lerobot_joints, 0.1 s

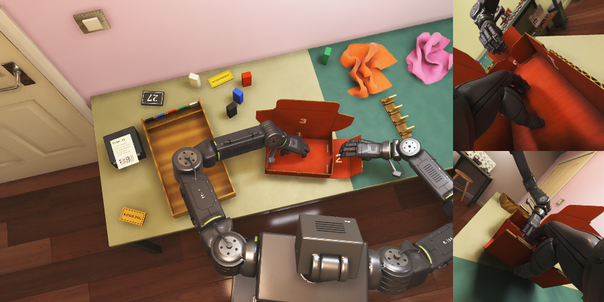R joints 54 61 -73 95 142 -53 -89, 458 -166 62, 1 49 -87, 2 87 49, 51, tips 12 7 104, 17 70 105, 4 70 105, -10 71 102, -23 73 92. L joints 72 36 -93 98 93 -45 -33, 467 25 14, 1 -1 -100, -5 100 -1, 63, tips 12 0 105, 18 -77 105, 4 -76 105, -11 -78 103, -23 -78 91. Torso joints 637. Base. Camera 0 159 1448, 30 7 -95, 10 -99 -5
{"right_j1.pos": 54.2, "right_j2.pos": 61.2, "right_j3.pos": -73.0, "right_j4.pos": 94.6, "right_j5.pos": 142.2, "right_j6.pos": -53.3, "right_j7.pos": -89.2, "right_grip.pos": 63, "right_thumb_x.pos": 12.5, "right_thumb_y.pos": 6.8, "right_thumb_z.pos": 104.4, "right_index_x.pos": 17.2, "right_index_y.pos": 69.9, "right_index_z.pos": 105.4, "right_middle_x.pos": 3.7, "right_middle_y.pos": 70.4, "right_middle_z.pos": 105.2, "right_ring_x.pos": -10.4, "right_ring_y.pos": 71.3, "right_ring_z.pos": 102.2, "right_little_x.pos": -23.4, "right_little_y.pos": 72.9, "right_little_z.pos": 91.8, "left_j1.pos": 72.1, "left_j2.pos": 36.0, "left_j3.pos": -92.9, "left_j4.pos": 97.6, "left_j5.pos": 92.9, "left_j6.pos": -45.4, "left_j7.pos": -33.1, "left_grip.pos": 79, "left_thumb_x.pos": 12.2, "left_thumb_y.pos": -0.1, "left_thumb_z.pos": 104.6, "left_index_x.pos": 17.8, "left_index_y.pos": -76.6, "left_index_z.pos": 105.2, "left_middle_x.pos": 3.5, "left_middle_y.pos": -75.7, "left_middle_z.pos": 104.6, "left_ring_x.pos": -10.6, "left_ring_y.pos": -77.7, "left_ring_z.pos": 102.5, "left_little_x.pos": -23.3, "left_little_y.pos": -77.5, "left_little_z.pos": 90.8, "t1.pos": 637.4, "forward.pos": 0.0, "left.pos": 0.0, "turn_left.pos": 0.0}

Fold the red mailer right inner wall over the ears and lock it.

{"right_j1.pos": 61.8, "right_j2.pos": 59.4, "right_j3.pos": -76.1, "right_j4.pos": 101.4, "right_j5.pos": 135.4, "right_j6.pos": -48.5, "right_j7.pos": -76.0, "right_grip.pos": 62, "right_thumb_x.pos": 12.6, "right_thumb_y.pos": 8.1, "right_thumb_z.pos": 104.4, "right_index_x.pos": 17.2, "right_index_y.pos": 69.3, "right_index_z.pos": 105.4, "right_middle_x.pos": 3.7, "right_middle_y.pos": 70.1, "right_middle_z.pos": 105.2, "right_ring_x.pos": -10.4, "right_ring_y.pos": 71.3, "right_ring_z.pos": 102.2, "right_little_x.pos": -23.4, "right_little_y.pos": 73.3, "right_little_z.pos": 92.0, "left_j1.pos": 70.9, "left_j2.pos": 35.7, "left_j3.pos": -93.2, "left_j4.pos": 96.5, "left_j5.pos": 93.0, "left_j6.pos": -44.7, "left_j7.pos": -34.4, "left_grip.pos": 77, "left_thumb_x.pos": 12.2, "left_thumb_y.pos": -2.0, "left_thumb_z.pos": 105.0, "left_index_x.pos": 18.0, "left_index_y.pos": -75.8, "left_index_z.pos": 105.5, "left_middle_x.pos": 3.6, "left_middle_y.pos": -76.7, "left_middle_z.pos": 105.7, "left_ring_x.pos": -10.6, "left_ring_y.pos": -77.9, "left_ring_z.pos": 102.5, "left_little_x.pos": -23.5, "left_little_y.pos": -78.9, "left_little_z.pos": 90.8, "t1.pos": 636.8, "forward.pos": -0.1, "left.pos": 0.1, "turn_left.pos": 0.0}
